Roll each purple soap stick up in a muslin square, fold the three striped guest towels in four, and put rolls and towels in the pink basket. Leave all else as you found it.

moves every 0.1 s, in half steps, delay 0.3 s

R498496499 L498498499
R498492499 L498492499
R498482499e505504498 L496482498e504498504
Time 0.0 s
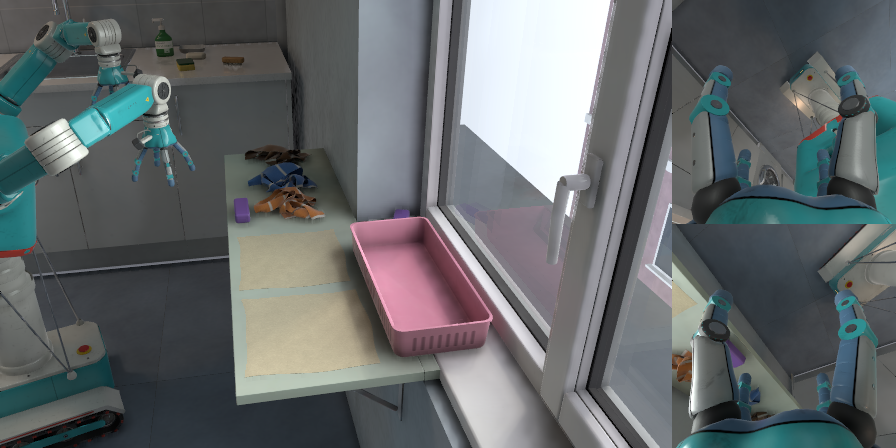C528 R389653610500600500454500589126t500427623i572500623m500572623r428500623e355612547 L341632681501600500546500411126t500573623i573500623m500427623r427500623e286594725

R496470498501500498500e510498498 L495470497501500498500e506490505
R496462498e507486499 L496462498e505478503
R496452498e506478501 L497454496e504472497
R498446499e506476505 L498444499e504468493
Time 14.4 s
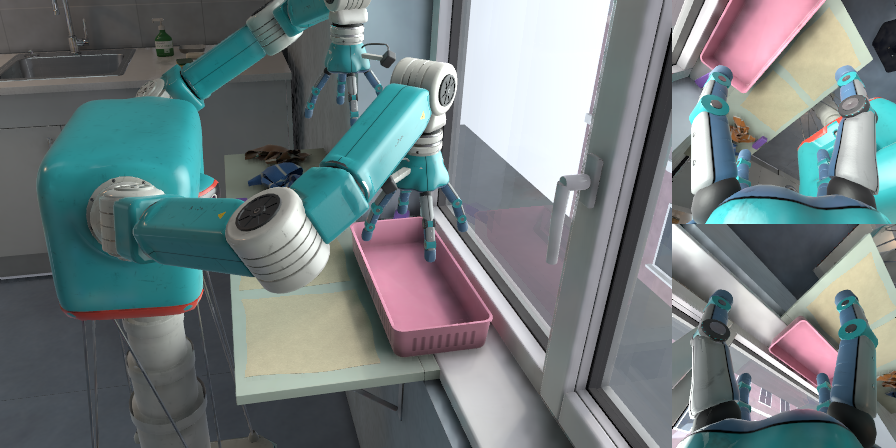C528 R528608448501600501484500599126t500427623i572500623m500572623r428500623e482585400 L504587530501600500517500401126t500573623i573500623m500427623r427500623e466559586

L510528530503516499500t500489500i489500500m500511500r511500500e500502531
L518542545503524499500t500488500i488500500m500512500r512500500e505514543
L524552555503532499500t500489500i489500500m500511500r511500500
L526558560503534499500t500493500i489500500m500511500r511500500
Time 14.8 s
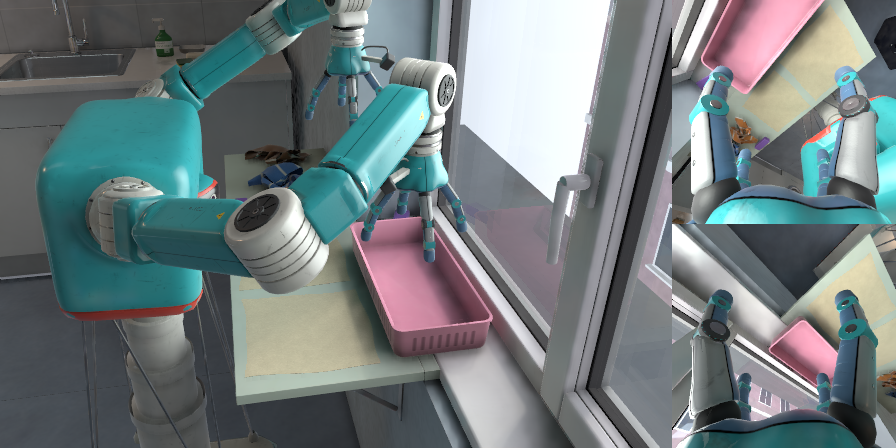C528 R528608447501600501484500599126t500427623i572500623m500572623r428500623e482585400 L506591533501600501511501401125t500569623i569500624m500431624r431500624e466560589

L524556559504534497500t500494500i489500500m500511500r511500500
L522556558504534497500i489500500m500511500r511500500
L525556557503534499500t500495500i496500500m500504500r504500500
L527556558503532499500t500493500i496500500m500504500r504500500
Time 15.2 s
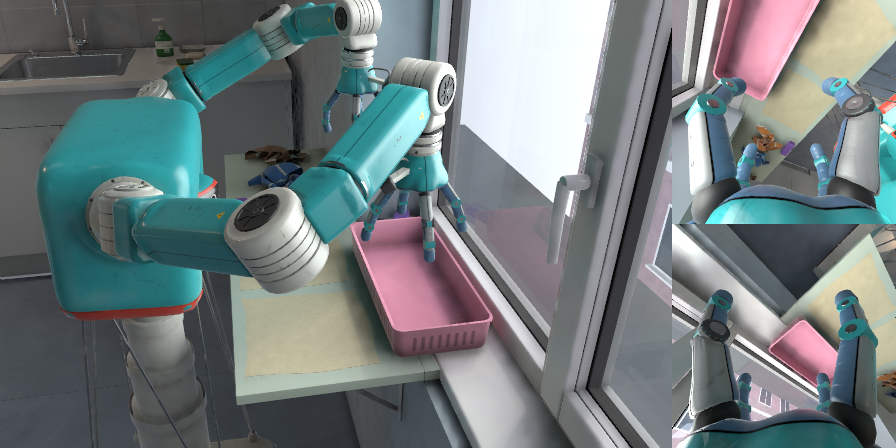C528 R528608448500600501484500599126t500427623i572500623m500572623r428500623e482586400 L512604546502600503486503401098t500557624i555500624m500445624r445500624e469567601

L524558559504532497500t500501500i495500500m500505500r505500500
L524558559504534497500t500489500i477500497m500523497r523500497
L524556559504534497500t500497500i499500500m500501500r501500500
L525556557505532498500t500493499i495500499m500505499r505500499
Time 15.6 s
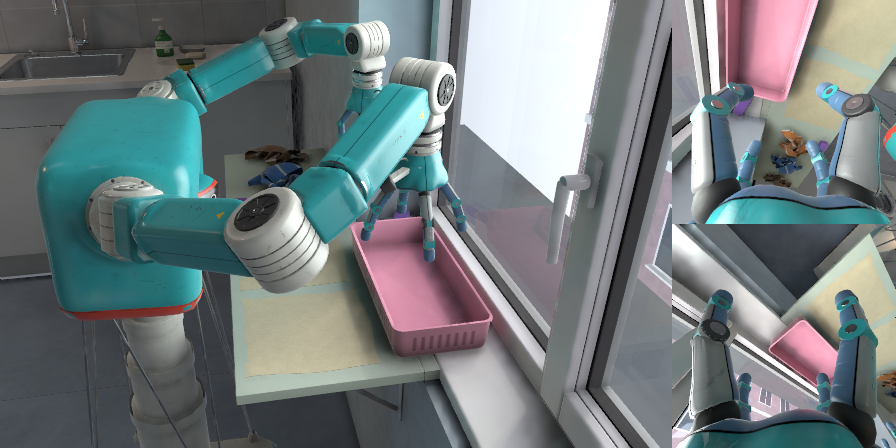C528 R528608448501600501484500599126t500427623i572500623m500572623r428500623e482585400 L518617559504600505461506408086t500551624i548500623m500452623r452500623e469575611

L526558555505532498500t500501500i511500501m500489501r489500501
L530560553503530499500t500501500i507500500m500493500r493500500
L531562549502526501500t500502500
L533564546503524504500
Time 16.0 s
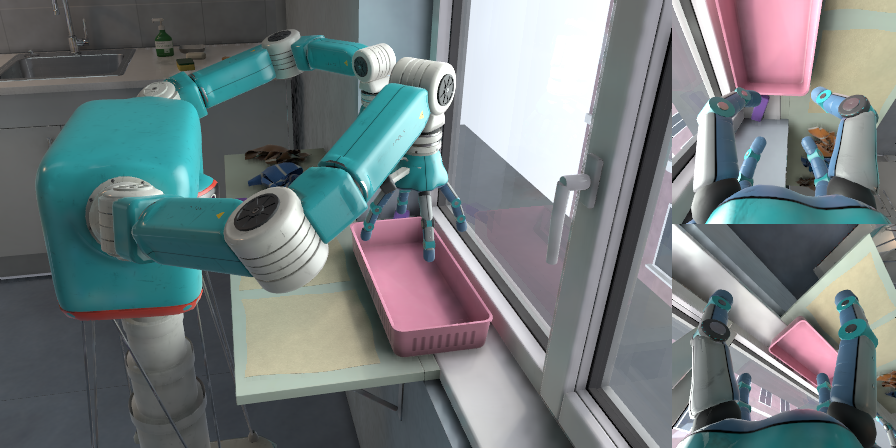C528 R528608447501600501484500599126t500427623i572500623m500572623r428500623e482585400 L524631572507600507439510421073t500546623i541500623m500459623r459500623e469583619

L535564542503524504500
L537566543502524501500
L535562542502522501500
L526546533502518501500
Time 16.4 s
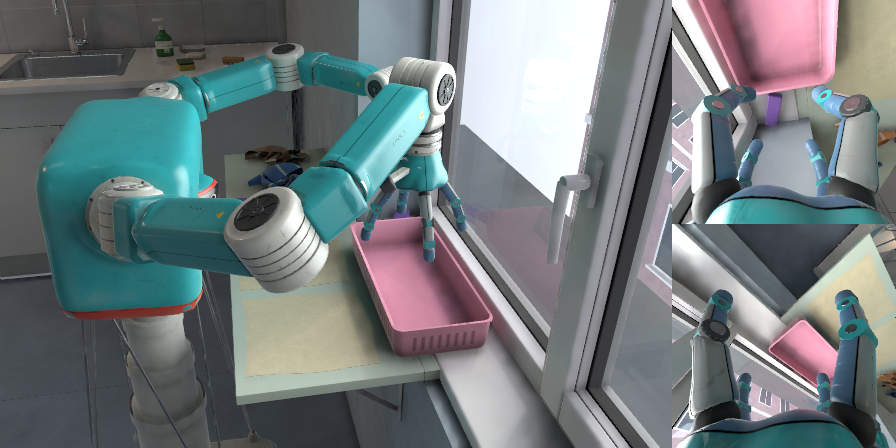C528 R528608447501600501484500599126t500427623i572500623m500572623r428500623e482585400 L532645582506600507425509435081t500547623i547500623m500453623r453500623e470592621

L518532522502512501500
L507516513
L501502503500502500500
hold
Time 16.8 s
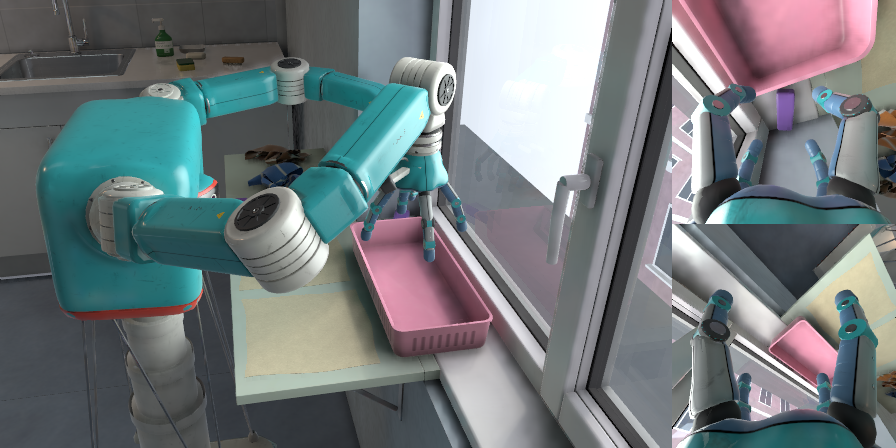C528 R528608447501600501484500599126t500427623i572500623m500572623r428500623e482585400 L538657590505600508416509446081t500547623i547500623m500453623r453500623e471599620

hold
hold
hold
L498494499
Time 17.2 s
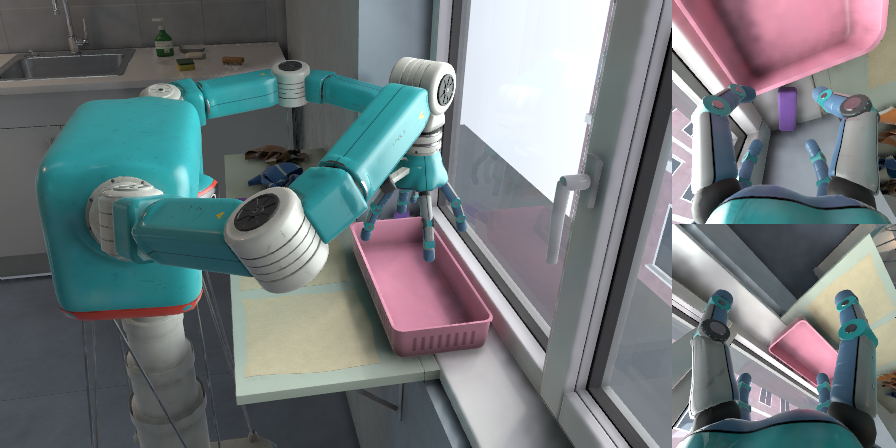C528 R528608448501600501484500599126t500427623i572500623m500572623r428500623e482585400 L538658590505600508416509447081t500547623i547500623m500453623r453500623e472599620

L498492499
hold
hold
hold
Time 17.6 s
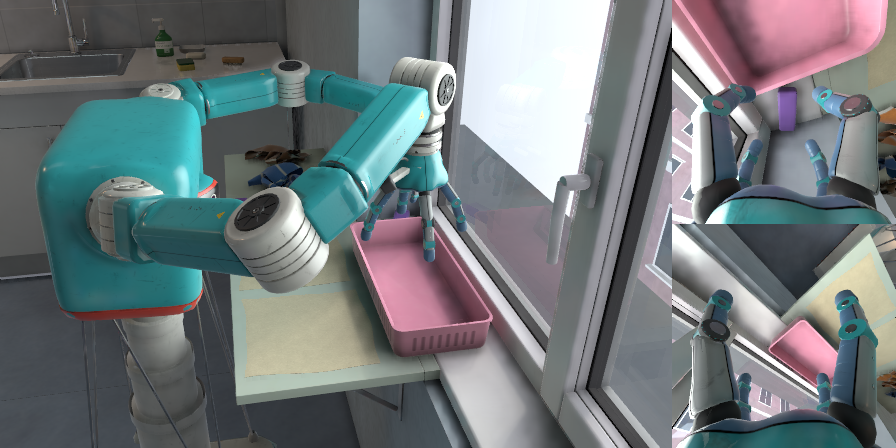C528 R528608448501600501484500599126t500427623i572500623m500572623r428500623e482585400 L538657590505600508416509446081t500547623i547500623m500453623r453500623e472599620

Le502484496
Re500500500 Le499466493
Le498460490
L497498501e497458487
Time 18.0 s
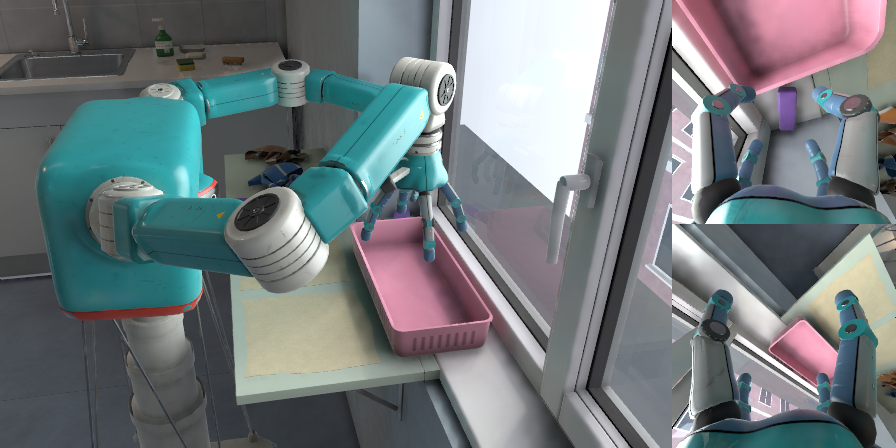C528 R528608448501600500484500599126t500427623i572500623m500572623r428500623e482585400 L538657590505600508416509447081t500547623i547500623m500453623r453500623e472598619

Le500458482
Le499460479
Le500464478
Le500464473
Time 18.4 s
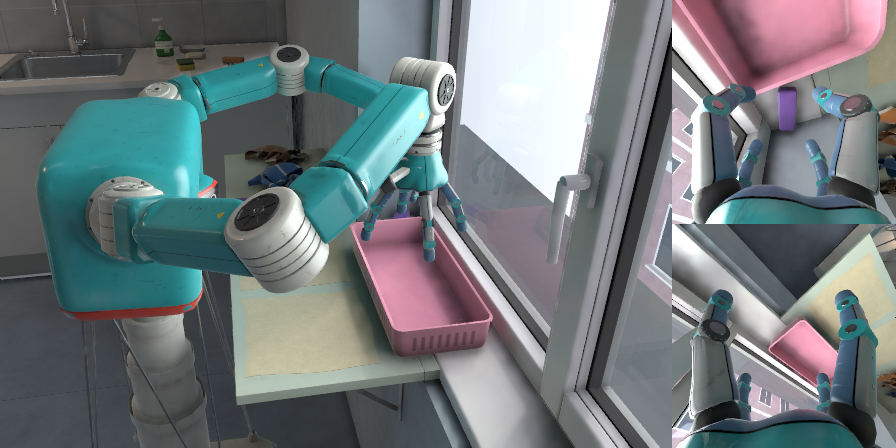C528 R528608448501600500484500599126t500427623i572500623m500572623r428500623e482585400 L538657590505600508416509447081t500547623i547500623m500453623r453500623e471588616

L497496501e501464471
L497496501500498500500e499468470
Le500472469
L497498501e500476469
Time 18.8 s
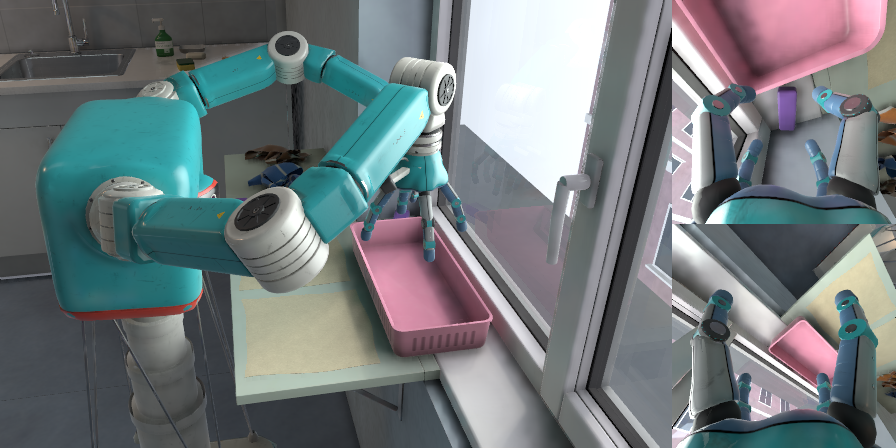C528 R528608448500600500484500599126t500427623i572500623m500572623r428500623e482585400 L538657590505600508416509447081t500547623i547500623m500453623r453500623e471580611

L499496502e501480471
hold
L500496500501500498500
hold
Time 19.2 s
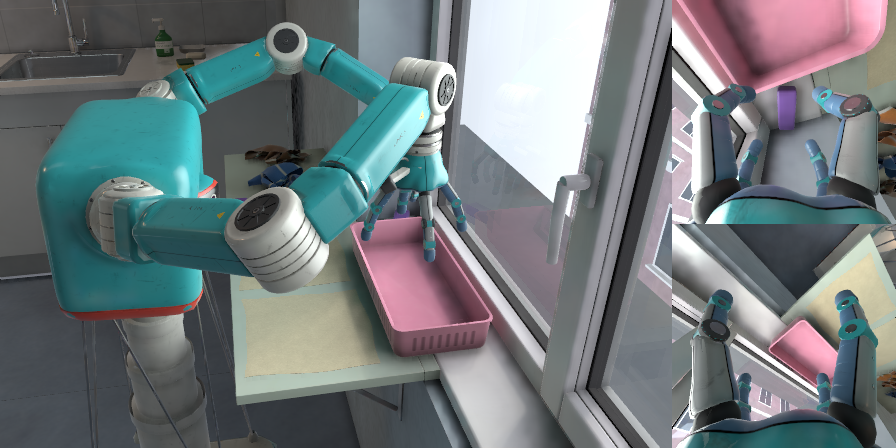C528 R528608448501600500484500599126t500427623i572500623m500572623r428500623e482585400 L538657590505600508416508446081t500547623i547500623m500453623r453500623e471575604

hold
hold
L496510507502500501500t500503500i503500500m500497500r497500500
L499524515e506528519
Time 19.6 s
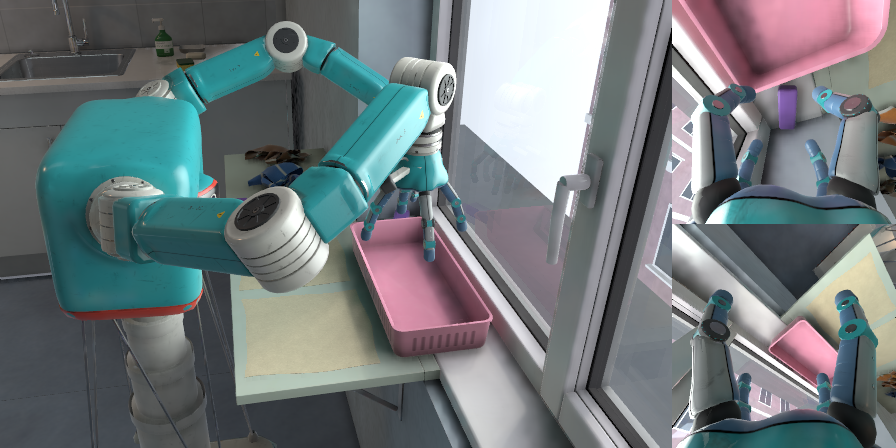C528 R528608448501600501484500599126t500427623i572500623m500572623r428500623e482585400 L539657590506600508416509446081t500547623i547500623m500453623r453500623e471574603

L502536523504500502500t500503500i503500500m500497500r497500500e509544527
L505544531504500502500e511550523
L505548531504500502500e506548519
L503548530504500502500e507546513
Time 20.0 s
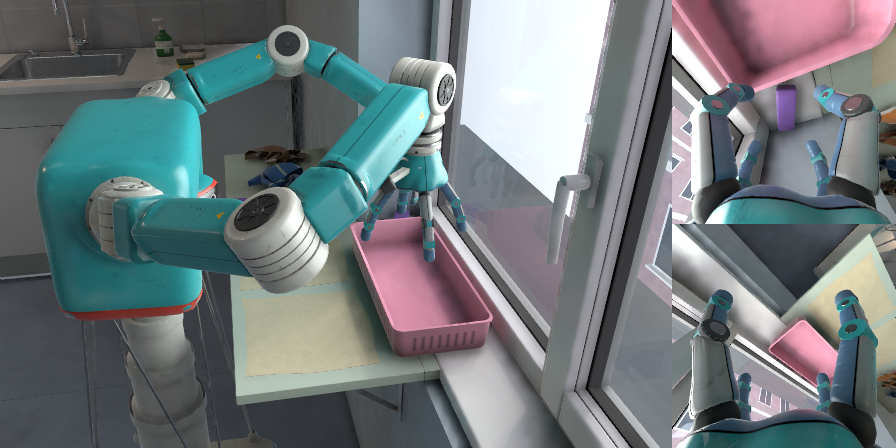C528 R528608448501600501484500599126t500427623i572500623m500572623r428500623e482585400 L539662594505599510416509447086t500550623i550500623m500450623r450500623e472580607

L504546529
L504542524502500501500
L501536516
L499530506
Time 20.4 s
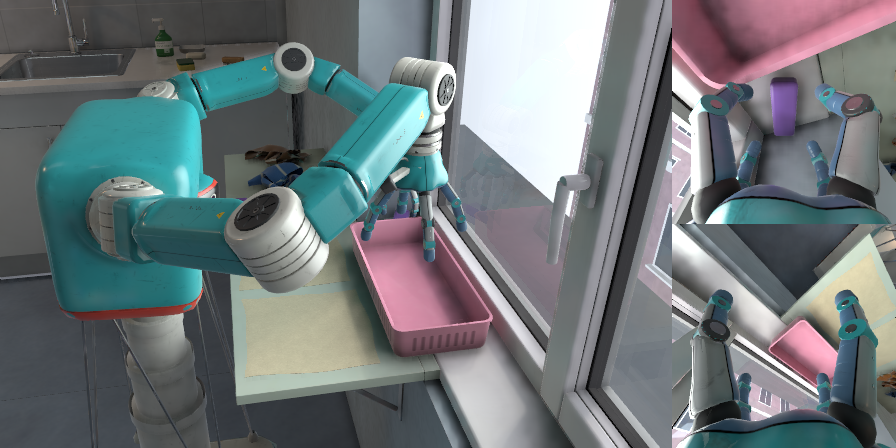C528 R528608448501600501484500599126t500427623i572500623m500572623r428500623e482585400 L540674601503599512416509447088t500551623i550500623m500450623r450500623e474590610

L498528504
L500526504501500498500
L500528504
L499526502
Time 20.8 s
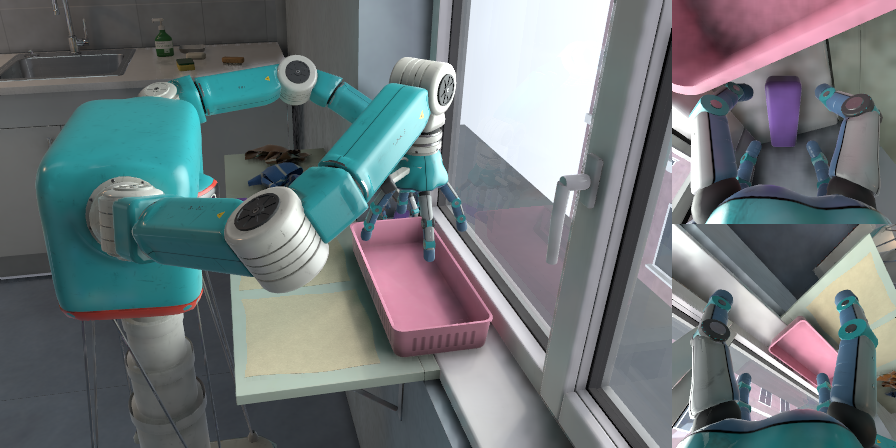C528 R528608448501600501484500599126t500427623i572500623m500572623r428500623e482585400 L540681603503599512416509447088t500551623i550500623m500450623r450500623e475596609

L499520502
L499512502
hold
hold
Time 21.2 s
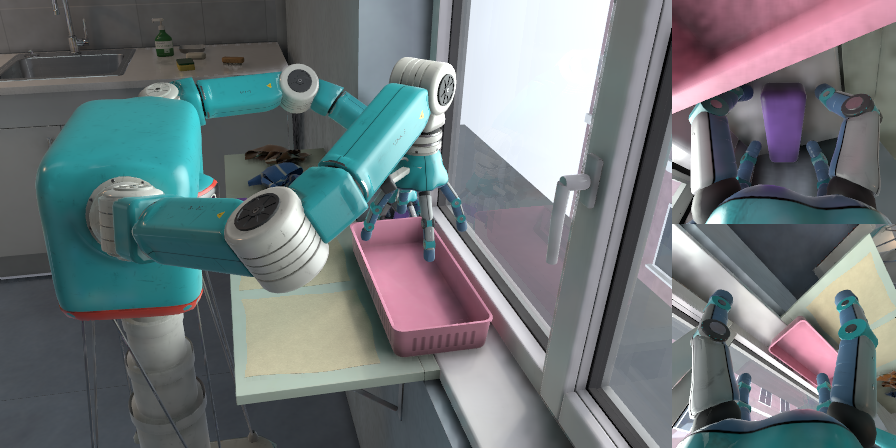C528 R528608448501600501484500599126t500427623i572500623m500572623r428500623e482585400 L541687604503599513416510447088t500551623i550500623m500450623r450500623e476600609

L498504499
R498498499 Li501500500
Lt500495500i496500500m500504500r504500500
L497504501t500494500i494500500m500505500r505500500
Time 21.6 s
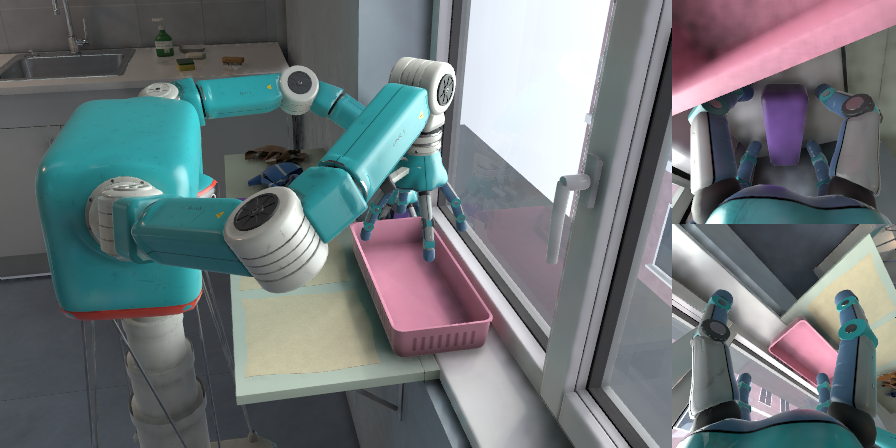C528 R528608448501600501484500599126t500427623i572500623m500572623r428500623e482585400 L541688604504599512416510447088t500551623i550500623m500450623r450500623e476601609

Lt500495500
Lt500495500i494500500m500505500r505500500
Li495500500m500505500r505500500
Lt500495500i495500500m500505500r505500500
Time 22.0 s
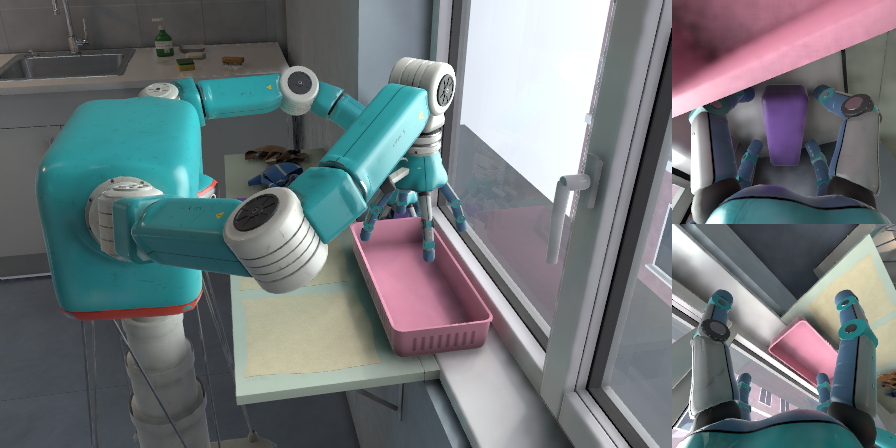C528 R528608447501600501484500599126t500427623i572500623m500572623r428500623e482585400 L541688604503599512416509447081t500548623i547500623m500453623r453500623e476601609

Lt500495500i495500501m500505500r505500500
Lt500495500i495500501m500505500r505500500
Lt500495500i495500500m500505500r505500500
Lt500495500i495500500m500505500r505500500
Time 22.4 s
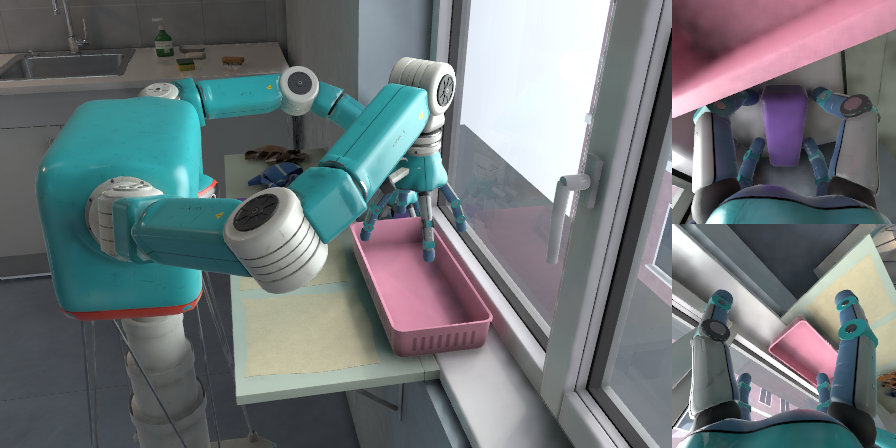C528 R528608447501600501484500599126t500427623i572500623m500572623r428500623e482585400 L541688604503599512416509447074t500545623i542500623m500459623r459500623e476601609

Lt500495500i495500500m500505500r505500500
Lt500495500i495500500m500505500r505500500
Lt500495500i496500500m500501500r500500499
Lt500495500i495500500r499500500
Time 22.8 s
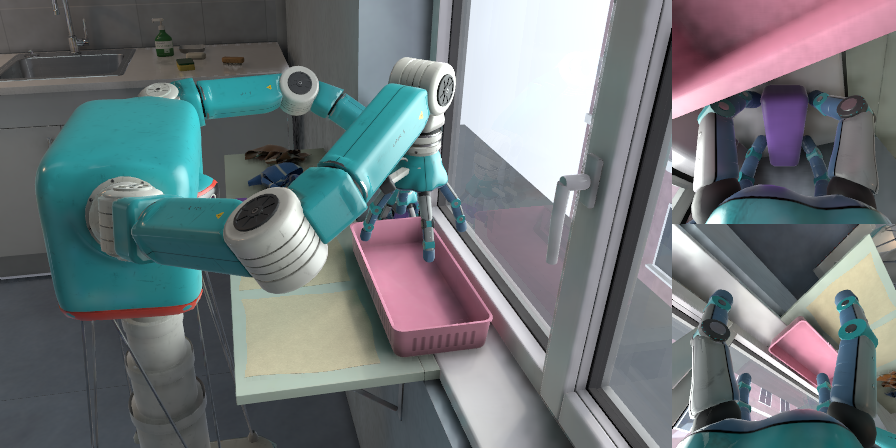C528 R528608447501600501484500599126t500427623i572500623m500572623r428500623e482585400 L541688604503599512416509447064t500540623i538500623m500464623r463500623e476601609

Li500500501
Lt500499500m500502500r501500500
Lt500494499i490500498m500512497r512500498
Lt500487496i480500494m500522493r521500494
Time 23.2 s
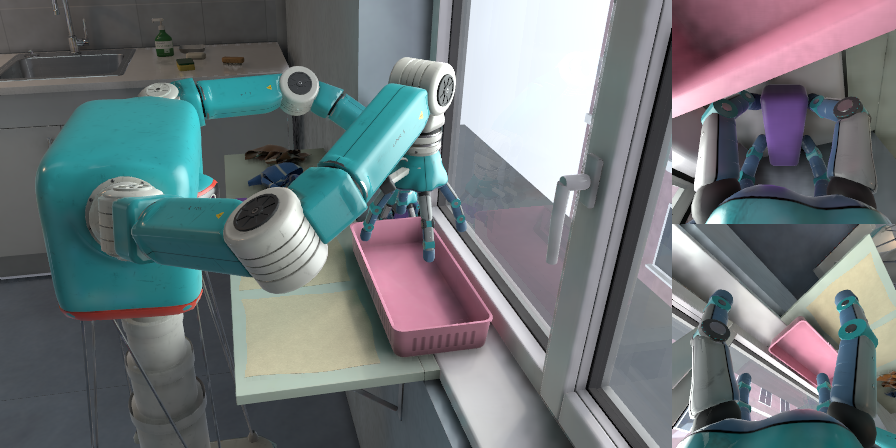C528 R528608447501600501484500599126t500427623i572500623m500572623r428500623e482585400 L541688604503599512416509447060t500537623i536500623m500464623r462500623e476601609

Lt500482494i474500490m500527490r526500491
Li476500492m500525491
Li477500492
hold
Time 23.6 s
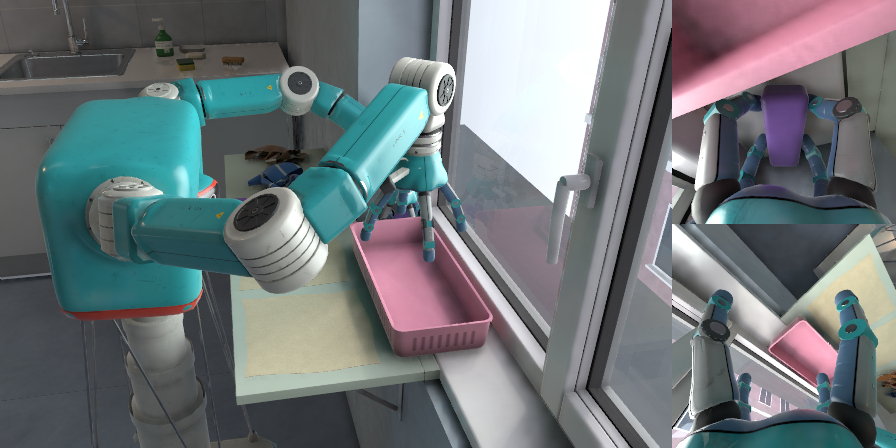C528 R528608447501600501484500599126t500427623i572500623m500572623r428500623e482585400 L541688604503599512416509447055t500535622i533500622m500467623r465500623e476601609

hold
L498488499
L496474498
L497456496
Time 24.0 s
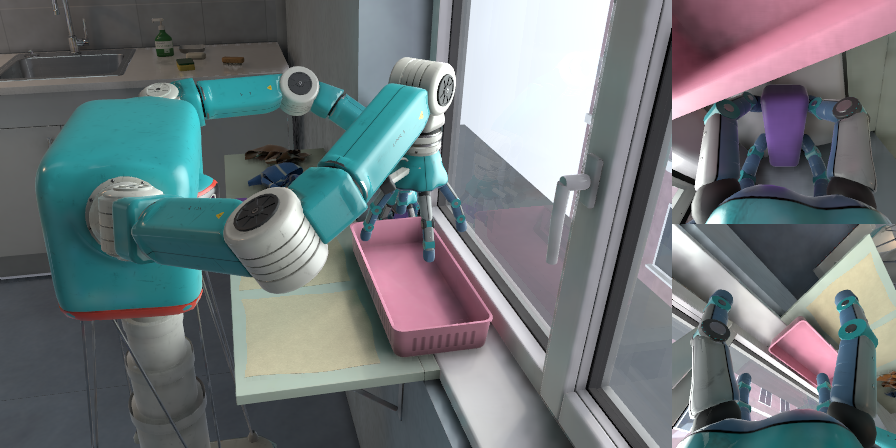C528 R528608447501600501484500599126t500427623i572500623m500572623r428500623e482585400 L541688604503599512416510447054t500535622i533500622m500467623r466500623e476601609

L497444492
L497442492
L496442494
L495442493
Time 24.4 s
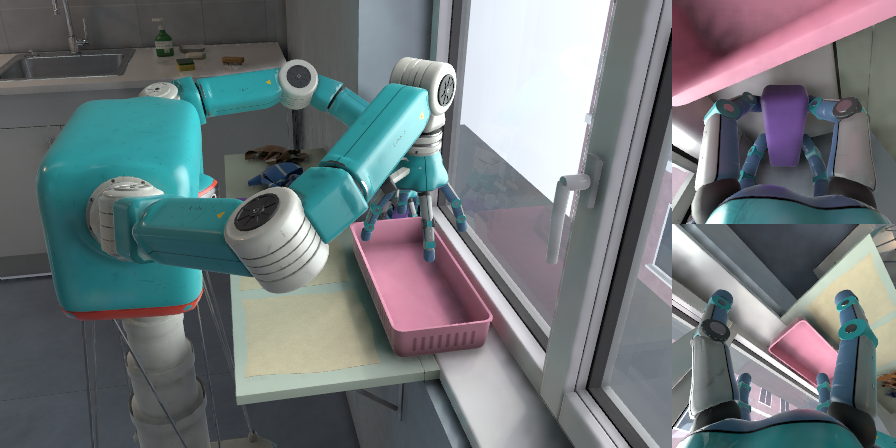C528 R528608448501600501484500599126t500427623i572500623m500572623r428500623e482585400 L540680603503599513416510447054t500535622i533500622m500467623r466500623e475595610

L493444492e494462499
L484452487502498501500e490458497
L470460483502496501500e487456504
L450470475499492502500e480448508
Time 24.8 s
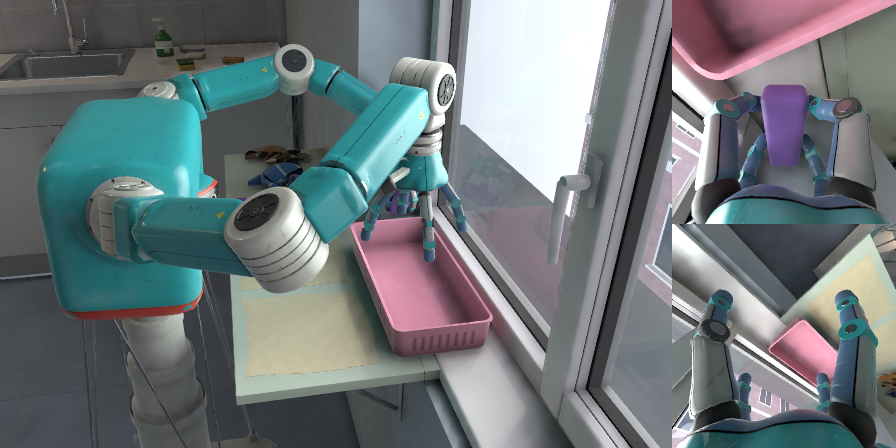C528 R528608448501600500484500599126t500427623i572500623m500572623r428500623e482585400 L540669601503599513416510447054t500535622i533500622m500467623r466500623e473587611

L434480467499488502500e476448513
L425486463500486500500e473458522
L423486462500486500500e475462519
L422486463500486500500
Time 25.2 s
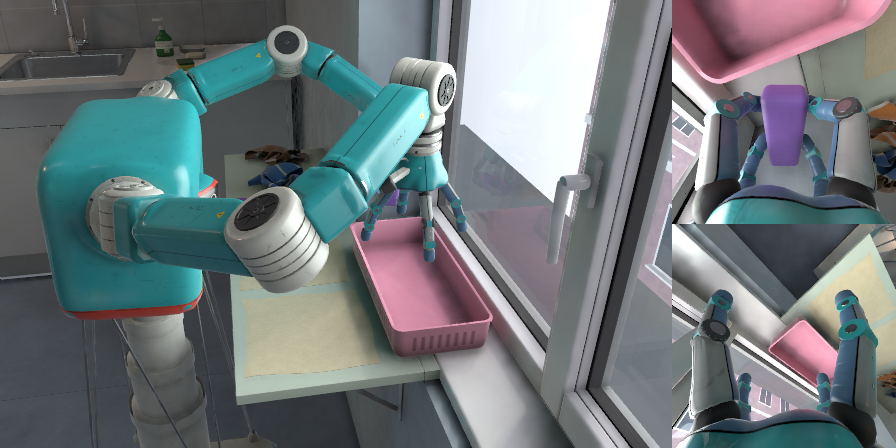C528 R528608448500600500484500599126t500427623i572500623m500572623r428500623e482585400 L530663596502599513419509442054t500535622i533500622m500467623r466500623e469576612

L421486461500486500500
L421492461499486502500
L422500463501488503500e485476499
L424508464502488501500e491486500
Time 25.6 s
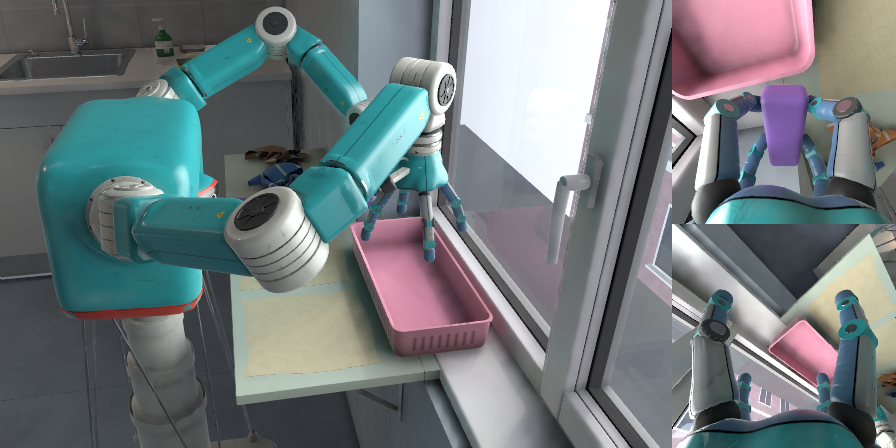C528 R528608447500600501484500599126t500427623i572500623m500572623r428500623e482585400 L513660587501599513426510434054t500535622i533500622m500467623r466500623e463566615

L424514464500488500500
L426516465500488500500
L426520465500488500500
L424520464499488502500
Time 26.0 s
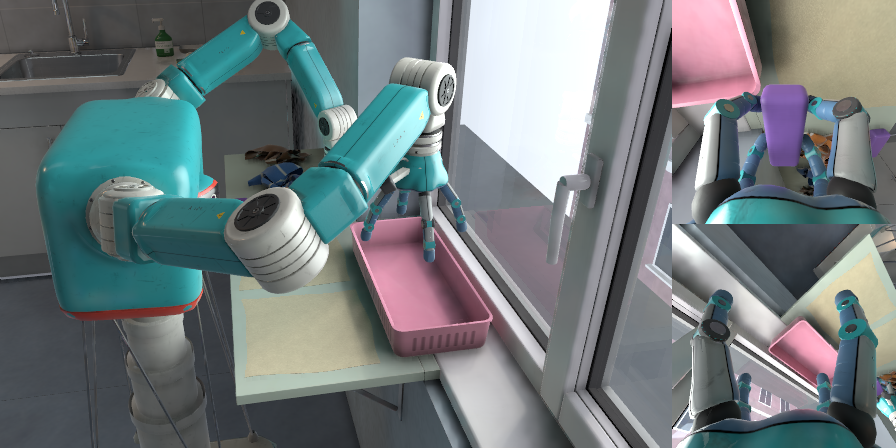C528 R528608448500600501484500599126t500427623i572500623m500572623r428500623e482585400 L496663579500599513432510427054t500535622i533500622m500467623r466500623e461562614

L426520465499490502500
L433522469500490500500
L444526474502490501500e515498452
L460530482
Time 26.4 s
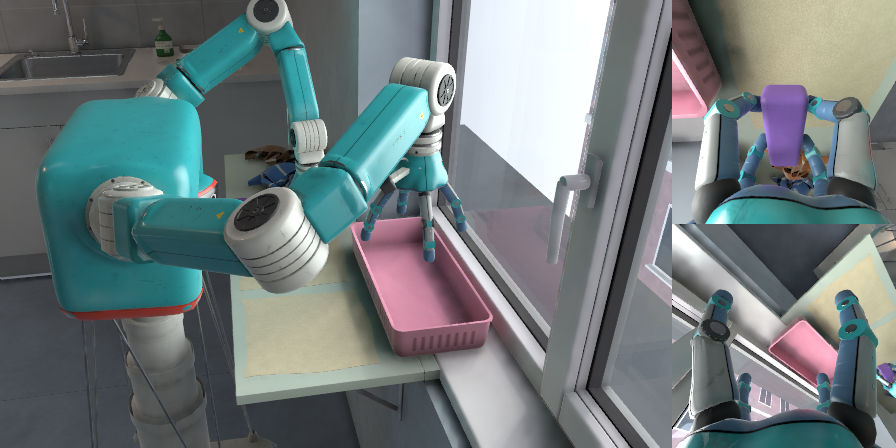C528 R528608448500600500484500599126t500427623i572500623m500572623r428500623e482585400 L480668571499599513439509422054t500535622i533500622m500467623r466500623e462560608

L474532489
L485526495
L491518496
hold
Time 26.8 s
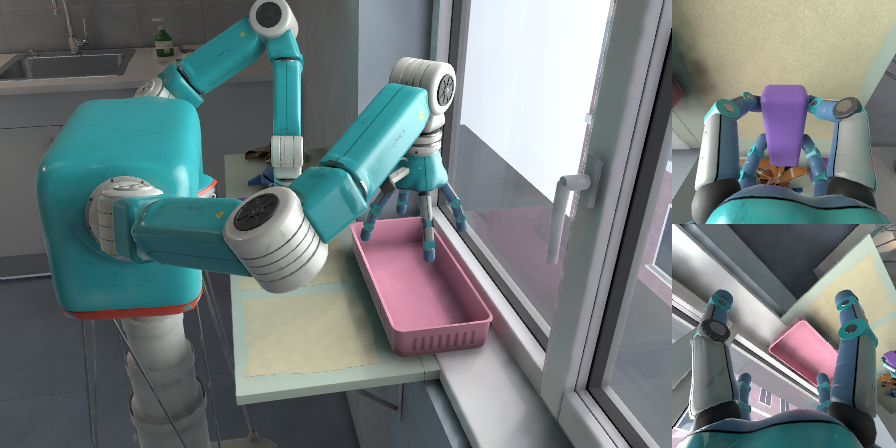C528 R528608447501600501484500599126t500427623i572500623m500572623r428500623e482585400 L471674567498599514442510419054t500535622i533500622m500467623r466500623e465560600

L498500499
hold
hold
hold
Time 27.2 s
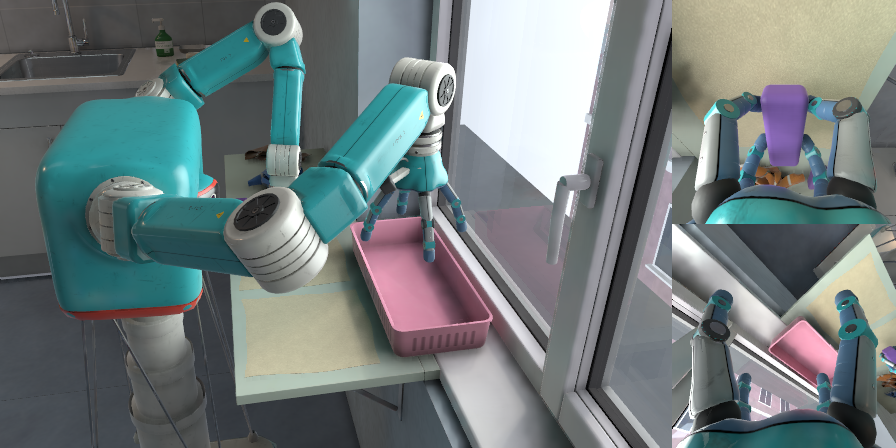C528 R528608447501600500484500599126t500427623i572500623m500572623r428500623e482585400 L470678566498599513442509419054t500535622i533500622m500467623r466500623e468563597

hold
L497502501
L497510501
L500516500
L500518500
L498522499
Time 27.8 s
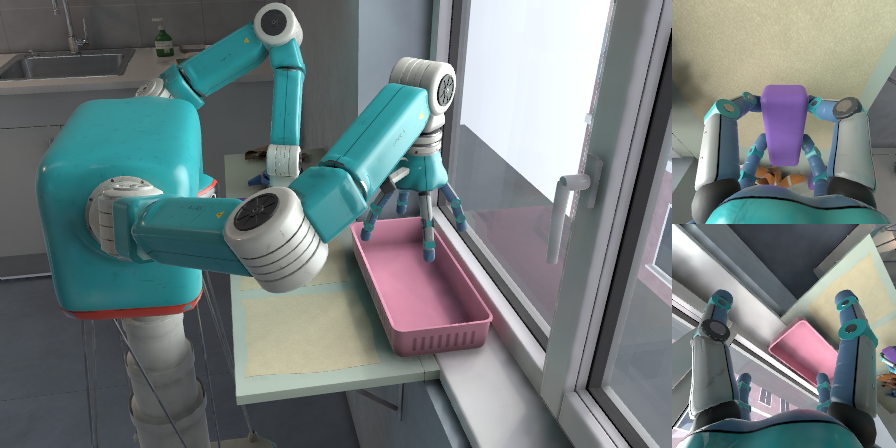C528 R528608447501600501484500599126t500427623i572500623m500572623r428500623e482585400 L470679566497599513442509419054t500535622i533500622m500467623r466500623e468565597

L498522499e513526502
L498516499e510526512
L497508501e506520514
L498502499e504510509
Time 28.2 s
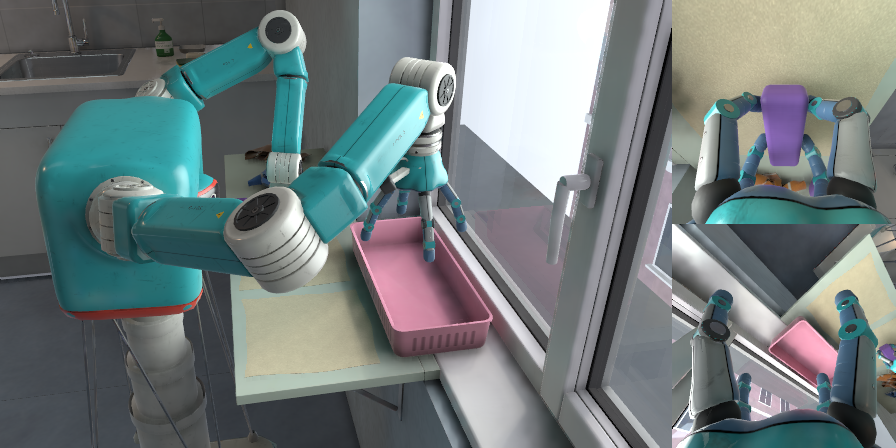C528 R528608447501600501484500599126t500427623i572500623m500572623r428500623e482585400 L470684566497599513442509419054t500535622i533500622m500467623r466500623e471569596

hold
hold
hold
hold
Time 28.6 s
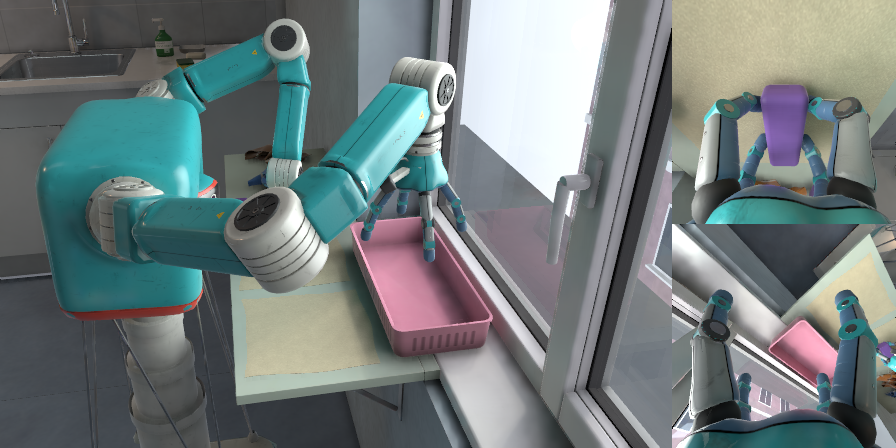C528 R528608448501600501484500599126t500427623i572500623m500572623r428500623e482585400 L470686566498599513442509419054t500535622i533500622m500467623r466500623e472572598

hold
Lt500492498i488500497m500512497r513501497
Lt500499500i499500500m500501500r501500500
Lt500502500i501500500m500499500r499500500
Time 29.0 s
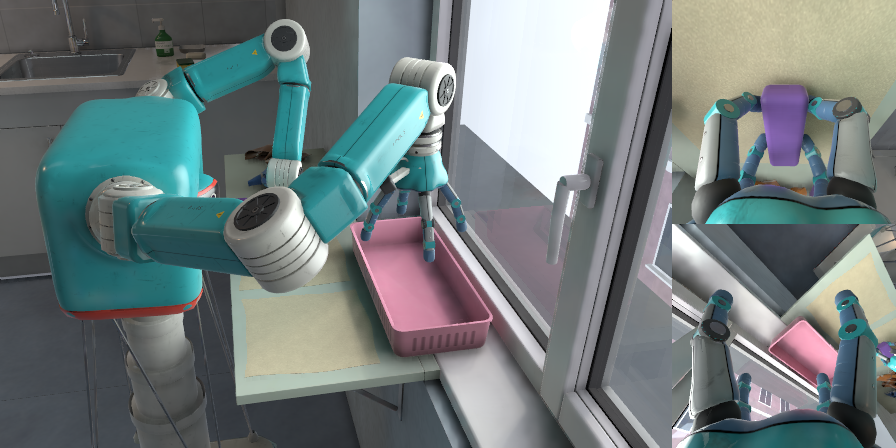C528 R528608448501600500484500599126t500427623i572500623m500572623r428500623e482585400 L470686566498599513442509419054t500535622i533500622m500467623r466500623e472572598

Lt500503500i502500500m500498500r497500500
Lt500503500i503500500m500497500r497500500
Lt500508500i509500500m500490500r492500500
Lt500511501i513500500m500487500r489500500
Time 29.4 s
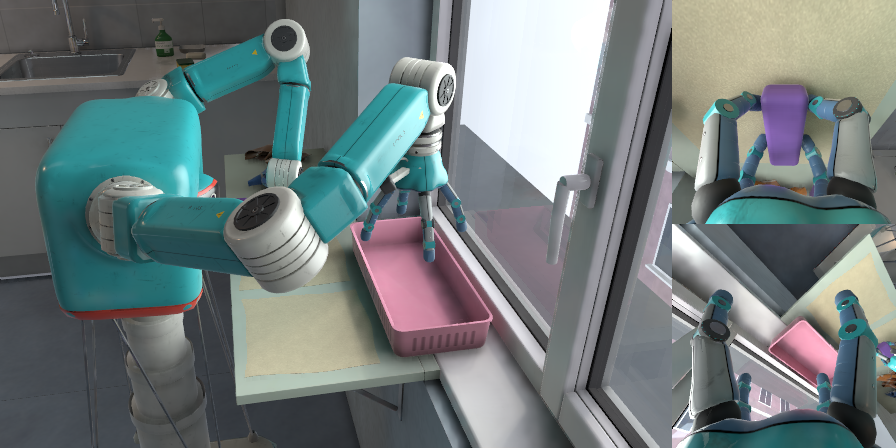C528 R528608447501600500484500599126t500427623i572500623m500572623r428500623e482585400 L470686566498599513442509419058t500537622i535500623m500465623r464500623e472572598

Lt500508500i510500500m500490500r491500500
Lt500503500i505500500m500495500r496500500
Lm500499500
hold
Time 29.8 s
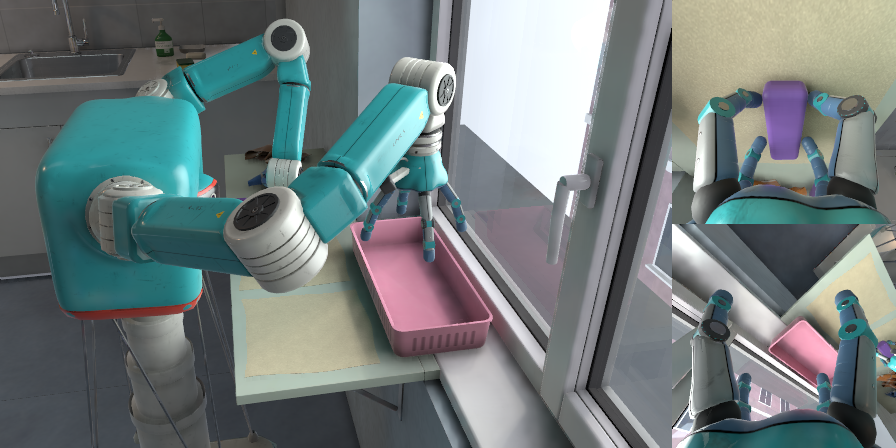C528 R528608447501600501484500599126t500427623i572500623m500572623r428500623e482585400 L470686566498599513442509419077t500546623i544500623m500456623r455500623e472572598

hold
hold
hold
L499500502
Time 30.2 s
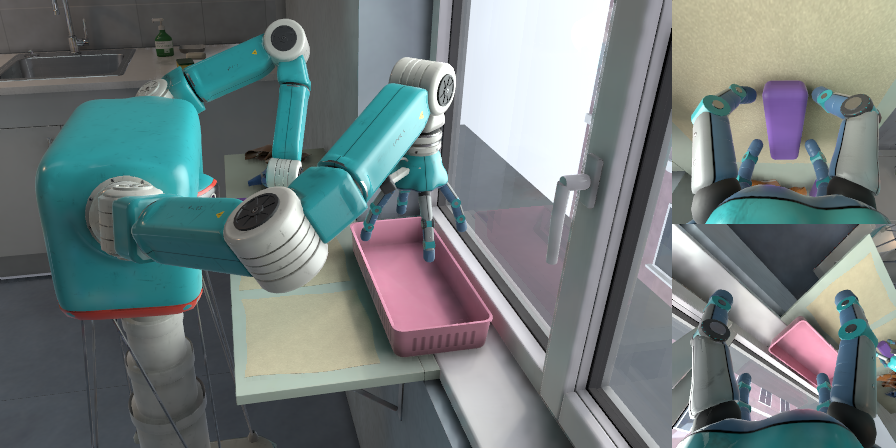C528 R528608447501600501484500599126t500427623i572500623m500572623r428500623e482585400 L470686566498599513442509419081t500547623i546500623m500453623r453500623e472572598

hold
hold
hold
L498486499
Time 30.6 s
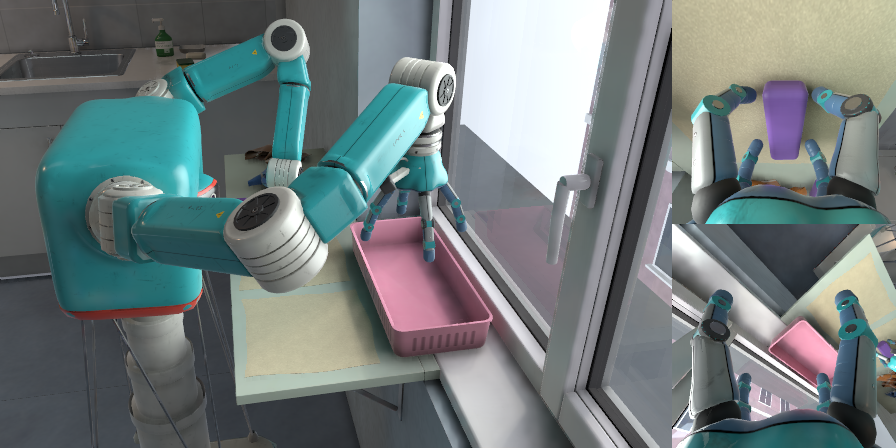C528 R528608447501600501484500599126t500427623i572500623m500572623r428500623e482585400 L470687566498599513442509419080t500547623i546500623m500453623r453500623e472572598

L499472497
L499460497
L499452497
L496446503498502499500
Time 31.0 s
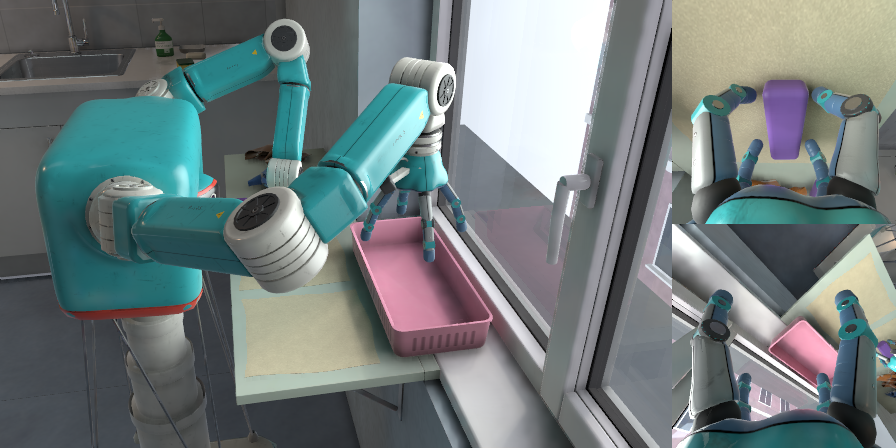C528 R528608447501600500484500599126t500427623i572500623m500572623r428500623e482585400 L470685566498599513442509419080t500547623i546500623m500453623r453500623e471570598

L494442513496502498500
L488438523492504498500e454454553
L486436533489506499500e440456571
L485434539487508500500e429464583
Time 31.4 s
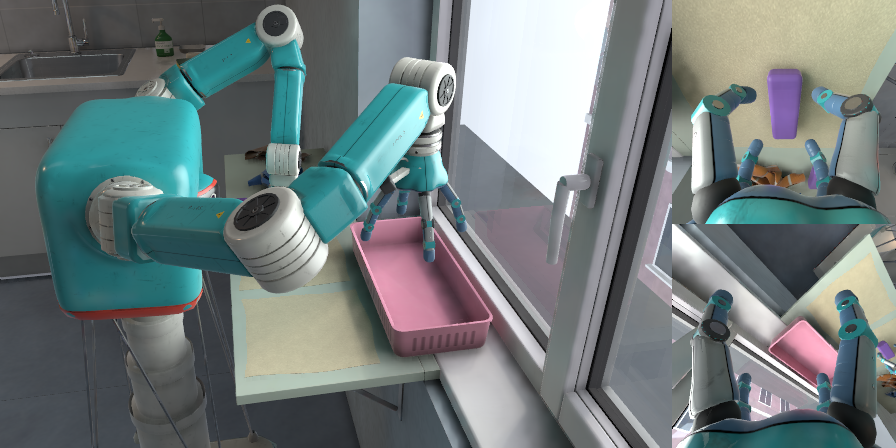C528 R528608447501600501484500599126t500427623i572500623m500572623r428500623e482585400 L470674567498599512441509420080t500547623i546500623m500453623r453500623e465562604

L485436539487508500500
L487448531491506500500
L489464521494504499500
L495480511
